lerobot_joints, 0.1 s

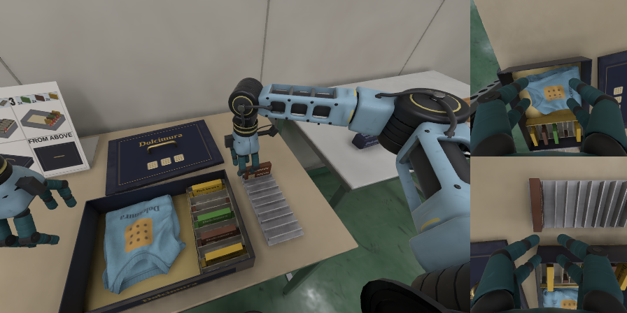R joints 94 42 -96 97 -87 86 55, 491 -163 111, -1 0 -100, -100 1 1, 25, tips 18 -21 131, 19 21 131, -19 21 131, -19 -20 131. L joints 102 69 -90 120 -81 97 42, 403 263 191, 0 0 -100, 99 -17 1, 59, tips 18 38 131, 19 -38 131, -19 -38 131, -19 38 131. Torso joints 652. Base. Head -17 46. Camera 131 -23 553, 66 -21 -72, -30 -95 0
{"right_j1.pos": 93.9, "right_j2.pos": 41.6, "right_j3.pos": -96.2, "right_j4.pos": 97.1, "right_j5.pos": -87.3, "right_j6.pos": 86.0, "right_j7.pos": 55.5, "right_grip.pos": 23, "right_thumb_x.pos": 18.4, "right_thumb_y.pos": -20.8, "right_thumb_z.pos": 130.5, "right_index_x.pos": 18.6, "right_index_y.pos": 20.7, "right_index_z.pos": 131.1, "right_middle_x.pos": -18.6, "right_middle_y.pos": 20.6, "right_middle_z.pos": 130.9, "right_ring_x.pos": -18.6, "right_ring_y.pos": -20.0, "right_ring_z.pos": 130.6, "left_j1.pos": 102.0, "left_j2.pos": 69.3, "left_j3.pos": -89.6, "left_j4.pos": 120.4, "left_j5.pos": -80.6, "left_j6.pos": 97.5, "left_j7.pos": 42.2, "left_grip.pos": 53, "left_thumb_x.pos": 18.4, "left_thumb_y.pos": 37.6, "left_thumb_z.pos": 131.0, "left_index_x.pos": 18.6, "left_index_y.pos": -37.7, "left_index_z.pos": 131.3, "left_middle_x.pos": -18.6, "left_middle_y.pos": -37.6, "left_middle_z.pos": 130.9, "left_ring_x.pos": -18.6, "left_ring_y.pos": 37.8, "left_ring_z.pos": 131.3, "t1.pos": 652.4, "forward.pos": 0.0, "left.pos": 0.0, "turn_left.pos": 0.0, "pan.pos": -17.4, "tilt.pos": 46.1}

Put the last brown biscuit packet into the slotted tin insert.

{"right_j1.pos": 93.4, "right_j2.pos": 43.9, "right_j3.pos": -96.5, "right_j4.pos": 93.2, "right_j5.pos": -88.1, "right_j6.pos": 85.6, "right_j7.pos": 49.5, "right_grip.pos": 22, "right_thumb_x.pos": 18.4, "right_thumb_y.pos": -20.3, "right_thumb_z.pos": 130.5, "right_index_x.pos": 18.6, "right_index_y.pos": 20.2, "right_index_z.pos": 131.1, "right_middle_x.pos": -18.6, "right_middle_y.pos": 20.2, "right_middle_z.pos": 130.9, "right_ring_x.pos": -18.6, "right_ring_y.pos": -20.1, "right_ring_z.pos": 130.6, "left_j1.pos": 102.1, "left_j2.pos": 69.3, "left_j3.pos": -89.6, "left_j4.pos": 120.4, "left_j5.pos": -80.6, "left_j6.pos": 97.5, "left_j7.pos": 42.2, "left_grip.pos": 53, "left_thumb_x.pos": 18.4, "left_thumb_y.pos": 37.8, "left_thumb_z.pos": 131.0, "left_index_x.pos": 18.6, "left_index_y.pos": -38.0, "left_index_z.pos": 131.3, "left_middle_x.pos": -18.6, "left_middle_y.pos": -38.0, "left_middle_z.pos": 130.9, "left_ring_x.pos": -18.6, "left_ring_y.pos": 38.2, "left_ring_z.pos": 131.3, "t1.pos": 652.4, "forward.pos": 0.0, "left.pos": -0.1, "turn_left.pos": 0.0, "pan.pos": -17.4, "tilt.pos": 46.1}
